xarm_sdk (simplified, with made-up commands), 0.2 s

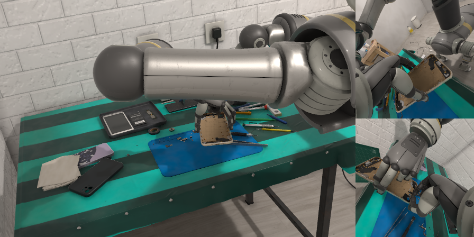R 585 229 142, -12 3 -99, 35 93 -2, 0, tips 14 28 91, 15 46 92, 6 36 58, -9 34 52, -18 34 47. L 520 277 129, -1 -1 -100, 28 96 -1, 72, tips 12 4 104, 20 -81 105, 5 -82 105, -8 -36 47, -18 -35 42. Camera -275 594 636, 84 -24 -48, -32 -94 -10
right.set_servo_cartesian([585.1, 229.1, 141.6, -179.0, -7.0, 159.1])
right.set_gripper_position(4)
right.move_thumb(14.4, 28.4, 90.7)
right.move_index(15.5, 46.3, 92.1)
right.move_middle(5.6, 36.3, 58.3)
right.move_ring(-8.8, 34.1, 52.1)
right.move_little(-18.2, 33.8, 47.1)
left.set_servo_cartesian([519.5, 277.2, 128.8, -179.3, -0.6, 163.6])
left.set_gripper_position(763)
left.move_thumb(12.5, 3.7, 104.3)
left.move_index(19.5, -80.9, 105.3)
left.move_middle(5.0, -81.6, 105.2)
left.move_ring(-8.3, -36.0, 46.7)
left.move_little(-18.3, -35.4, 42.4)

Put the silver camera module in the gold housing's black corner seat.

right.set_servo_cartesian([583.0, 230.8, 137.6, -178.8, -7.7, 159.1])
right.move_thumb(14.6, 30.7, 89.8)
right.move_index(15.4, 44.1, 91.0)
right.move_middle(5.5, 36.3, 58.8)
right.move_ring(-8.9, 34.1, 52.0)
right.move_little(-17.9, 33.3, 47.2)
left.set_servo_cartesian([519.8, 277.3, 129.0, -179.2, -0.6, 163.5])
left.set_gripper_position(609)
left.move_thumb(14.0, -26.2, 104.0)
left.move_index(18.5, -61.6, 105.9)
left.move_middle(5.5, -71.6, 105.3)
left.move_ring(-8.4, -35.3, 47.5)
left.move_little(-18.0, -35.4, 42.3)
